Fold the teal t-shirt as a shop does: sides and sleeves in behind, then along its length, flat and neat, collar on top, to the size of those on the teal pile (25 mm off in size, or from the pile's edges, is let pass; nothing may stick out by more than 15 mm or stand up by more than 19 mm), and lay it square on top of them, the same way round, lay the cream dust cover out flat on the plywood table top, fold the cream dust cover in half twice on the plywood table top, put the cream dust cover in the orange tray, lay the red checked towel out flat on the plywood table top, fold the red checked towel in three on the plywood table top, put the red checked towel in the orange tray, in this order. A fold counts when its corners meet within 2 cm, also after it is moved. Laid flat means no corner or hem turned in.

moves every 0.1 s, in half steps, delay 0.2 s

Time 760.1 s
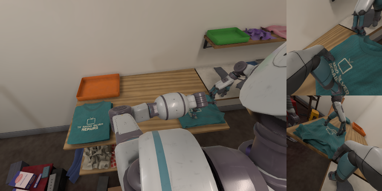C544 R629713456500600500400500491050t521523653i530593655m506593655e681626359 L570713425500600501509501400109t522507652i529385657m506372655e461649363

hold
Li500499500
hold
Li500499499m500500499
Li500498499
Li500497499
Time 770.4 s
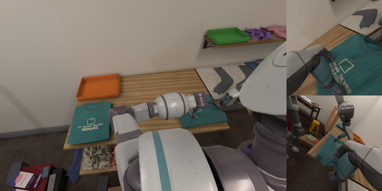C544 R632702423487599498401486491050t521523653i530593654m506593654e706616333 L570713425500600501509501400110t524507652i529382656m506372654e461649362

hold
hold
hold
hold
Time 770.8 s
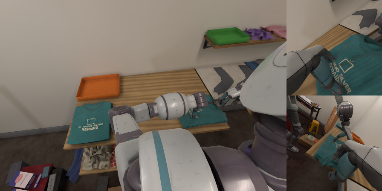C544 R632702424487599499401487491050t521523653i530593654m506593654e705617333 L570713425500600501509501400109t524506652i529382656m506372655e461649362

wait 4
Lm500499500
hold
hold
hold
Lt501500501
hold
Lt501500500
Lt501501499
hold
hold
Lm500500499
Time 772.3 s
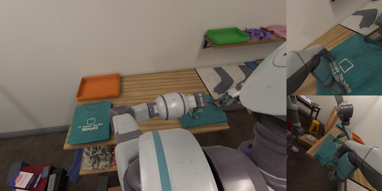C544 R632702424487599499401487491050t521523653i530593654m506593654e705617333 L570713425500600501509501400110t525506652i529382656m506371655e461649362

hold
hold
hold
Lm500500501
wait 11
R495500512
R491498525501500497500
R485498543502500495500 Lt499500500
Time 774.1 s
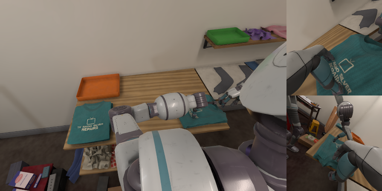C544 R632702424487599499401487492050t521523653i530593654m506593654e705617334 L570713425500600501509501400110t525507652i529382656m506372655e461649362

R483498555502500492500
R477498566501500490500e461506557
R474498572502500487500
R470498574502500487500
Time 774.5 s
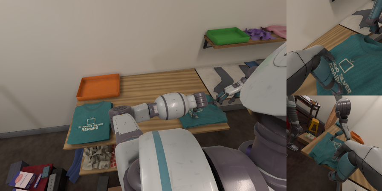C544 R629702433490600499401490491050t521523653i530593654m506593654e699619342 L570713425500600501509501400110t524507652i529382656m506372655e461649362

R468502570502500487500 Lt501500500
R472508564 Lm499500500
R475514553502500495500
R483518539e464506534
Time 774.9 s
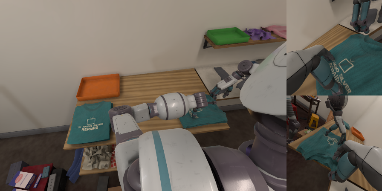C544 R623702447498600500400498491050t521523653i530593654m506593654e688621355 L570713425500600501509501400110t524507652i529382656m506372655e461648362

R486514528
R494508515
hold
L500502500
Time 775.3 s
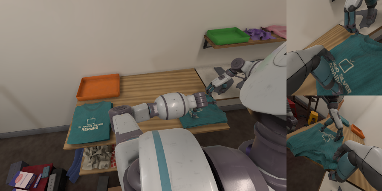C544 R620705455500600500400500491050t521523653i530593654m506593654e682622360 L570713425500600501509501400110t525507652i529382656m505372655e461648362

Lm501500500
hold
hold
hold
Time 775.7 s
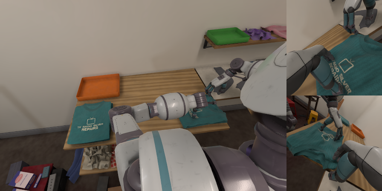C544 R620705455500600500400500491050t521523653i530593654m506593654e682622360 L570713425500600501509501400110t525507652i530382656m506372654e461648362

hold
Li500501500
R500502500
R500504500
R500508500
R500512500
R500516500 Li500502500m499500499
R501518502 Lt499500500
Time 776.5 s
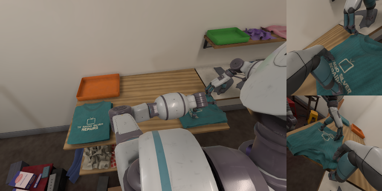C544 R620706455500600500400500491050t521523653i530593654m506593654e682623360 L570713425500600501509501400110t525507652i530382656m506372654e461648362

R501518502 Li500502501m499500500
R500518500 Li500503501
R500518500 Lm500500501
R502518499 Lt501500500
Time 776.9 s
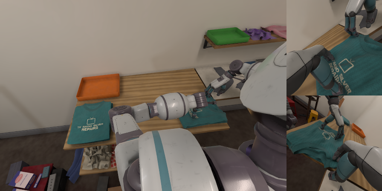C544 R620709455500600500400500491050t521523653i530593654m506593654e681625360 L570713425500600501509501400110t524507652i529382656m505372654e461648362

R503514501
R503512501 Li500501500
hold
hold
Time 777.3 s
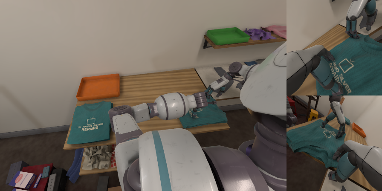C544 R620713455500600500400500491050t521523653i530593654m506593654e680626360 L570713425500600501509501400109t524507652i529383657m506372655e461648362

Li500501500
R500502500
hold
Ri500500501m500500501
hold
Ri500499501
Li500502501
Lm501499500
